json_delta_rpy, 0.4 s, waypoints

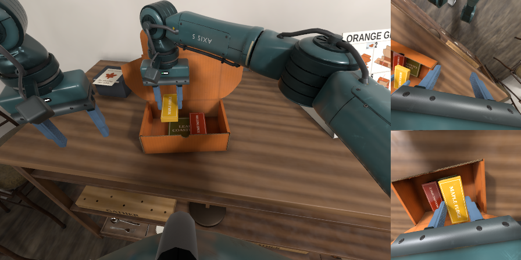R 540 36 120, -1 0 -100, 1 100 0, 44. L 381 196 175, 7 -6 -100, -21 98 -7, 70. Base. Head -4 45. Camera 110 -6 444, 71 -5 -71, -7 -100 0

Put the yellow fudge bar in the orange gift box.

{"right": {"position": {"x": 3.6, "y": -1.2, "z": -28.7}, "rotation": {"roll": 0.5, "pitch": -0.5, "yaw": -0.5}, "grip": 0.37}, "left": {"position": {"x": 0.2, "y": -0.1, "z": -0.1}}, "base": {"forward": 0.1, "left": 0.0, "turn_left": 0.0}}
